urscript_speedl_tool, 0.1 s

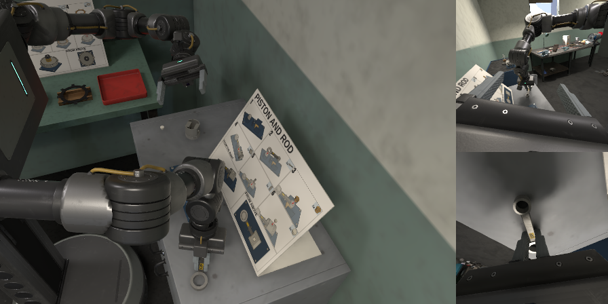R -32 882 388, -3 96 -29, 99 0 -11, 13. L -100 603 737, 2 7 -100, -94 35 0, 110. Camera 898, 3 75 66, 100 -4 0

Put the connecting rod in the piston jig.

speedl(in_tool([-0.015, 0.000, -0.048, 0.00, 0.00, 0.00]), a=5) # right
rq_move(255) # right
speedl(in_tool([0.000, 0.000, 0.000, 0.00, 0.00, 0.00]), a=5) # left
rq_move(0) # left
